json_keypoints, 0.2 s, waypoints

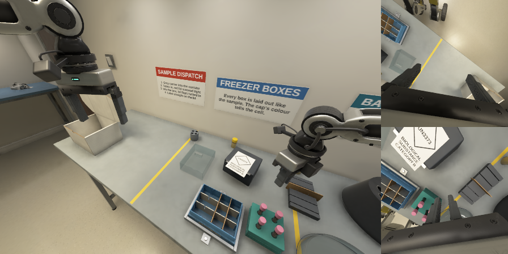R 399 -242 129, 0 1 -100, 50 -87 -1, 19. L 402 287 312, 0 0 -100, 0 100 0, 110. Base. Camera 128 11 481, 83 10 -55, 12 -99 0
{"right": {"points": [398.9, -243.0, 249.1, 389.0, -224.9, 129.3, 408.3, -258.5, 128.9]}, "left": {"points": [401.2, 287.1, 431.7, 401.5, 351.7, 311.5, 401.5, 221.7, 311.9]}, "base": [0.0, 0.0, 0.000]}

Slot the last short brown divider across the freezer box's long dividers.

{"right": {"points": [415.4, -293.1, 245.1, 400.3, -278.1, 125.2, 429.7, -307.7, 125.1]}, "left": {"points": [401.3, 286.8, 431.7, 401.6, 351.6, 311.6, 401.6, 221.6, 311.8]}}
